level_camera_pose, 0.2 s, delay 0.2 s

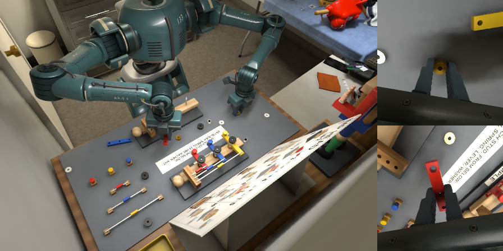R -65 716 479, 1 100 -1, 100 -1 -6, 15. L 232 815 678, 1 100 0, 82 0 57, 21. Base. Camera 1699, 2 80 59, 100 -2 0
R484679370501600499600499494015 L558704420501600500582500557021 B500500500

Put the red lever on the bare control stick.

R475672388500600500592500538000 L558704420501600500582500557000
